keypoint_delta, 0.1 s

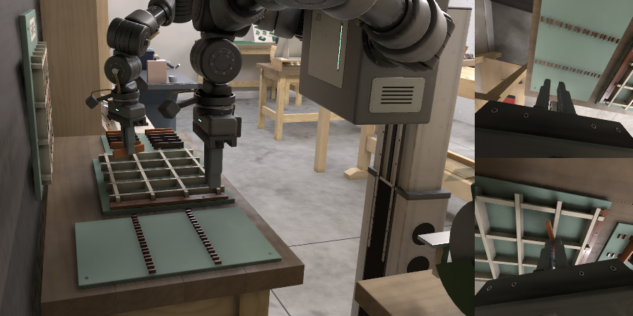R -268 376 1238, 3 100 4, -66 -1 75, 6. L -33 301 825, 0 100 0, -33 0 95, 15. Camera 437, 1 30 95, 100 -4 0

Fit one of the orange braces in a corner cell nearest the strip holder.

R514500441499501510503501498 L500500499500501501500501501
